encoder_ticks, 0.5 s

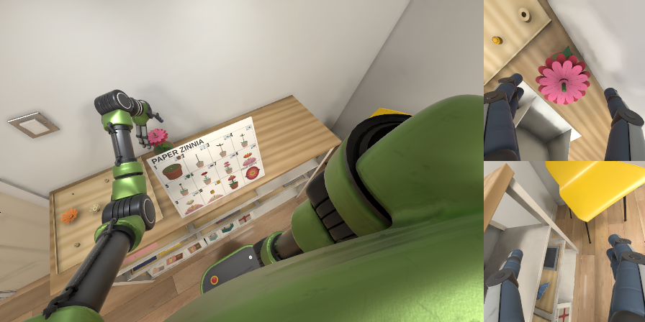R joints 97 -18 93 78 -70 33, 201 -598 800, 37 -68 -63, -92 -20 -33, 126, tips 0 -75 146, 12 74 147, -12 74 147. L joints -12 42 73 19 -77 152, 739 46 1047, 4 -1 -100, 75 -66 4, 126, tips 0 72 146, 12 -70 147, -12 -71 147. Torso joints 668. Base. Camera 94 -34 1659, 46 -25 -85, -48 -88 0
3150,1843,3110,2937,1253,2423,126,0,-75,146,12,74,147,-12,74,147,1912,2528,2875,2263,1174,3777,126,0,72,146,12,-70,147,-12,-71,147,668,0,0,2048

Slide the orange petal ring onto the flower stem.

3150,1842,3111,2937,1253,2424,126,0,-75,146,12,74,147,-12,74,147,1955,2448,3069,2263,1162,3761,83,0,50,146,12,-47,147,-12,-48,147,668,0,0,2048
